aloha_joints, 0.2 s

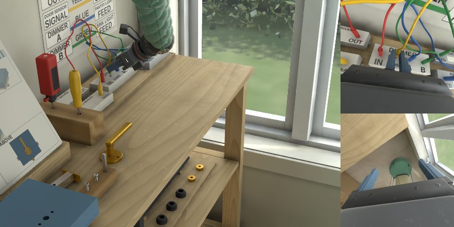R joints 127 18 -143 120 109 -42 76, 637 -68 341, 0 0 -100, 0 -100 0, 110. L joints 80 29 -125 77 16 -53 -61, 988 254 74, 79 23 -57, 29 -96 1, 11. Torso joints 883. Camera -252 1356 795, 59 -65 -48, -75 -66 -2
[1.396, 0.503, -2.180, 1.345, 0.274, -0.922, -1.066, 0.10, 2.211, 0.322, -2.503, 2.096, 1.898, -0.730, 1.334, 1.00, 0.883]

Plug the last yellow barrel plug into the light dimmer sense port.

[1.370, 0.510, -2.144, 1.336, 0.258, -0.924, -1.087, 0.00, 2.210, 0.322, -2.503, 2.096, 1.898, -0.730, 1.334, 1.00, 0.883]
